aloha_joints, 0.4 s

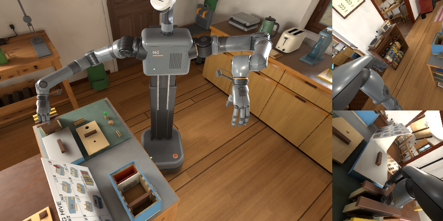R joints -34 54 40 71 102 -55 -79, 254 -761 114, 17 -21 -96, 97 22 12, 4, tips 17 32 124, 25 60 126, 6 44 75, -13 40 67. L joints 78 93 -60 106 -94 69 -144, 557 252 443, 0 0 -100, -100 0 0, 96, tips 17 13 122, 29 -106 123, 6 -107 125, -18 -107 121. Torso joints 821. Base. Camera 1123 -123 1088, -68 9 -73, 9 99 3
[1.362, 1.620, -1.048, 1.855, -1.636, 1.198, -2.510, 1.00, 0.017, 0.013, 0.122, 0.029, -0.106, 0.123, 0.006, -0.107, 0.125, -0.018, -0.107, 0.121, -0.588, 0.950, 0.693, 1.241, 1.774, -0.962, -1.379, 0.04, 0.017, 0.032, 0.124, 0.025, 0.060, 0.126, 0.006, 0.044, 0.075, -0.013, 0.040, 0.067, 0.821, 0.000, 0.000, 0.000]

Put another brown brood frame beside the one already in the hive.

[1.361, 1.622, -1.047, 1.856, -1.635, 1.197, -2.512, 1.00, 0.017, 0.013, 0.122, 0.029, -0.106, 0.123, 0.006, -0.107, 0.125, -0.018, -0.107, 0.121, -0.600, 0.952, 0.702, 1.256, 1.774, -0.963, -1.368, 0.00, 0.018, 0.041, 0.121, 0.024, 0.051, 0.122, 0.006, 0.044, 0.072, -0.013, 0.040, 0.064, 0.821, 0.000, 0.000, 0.000]
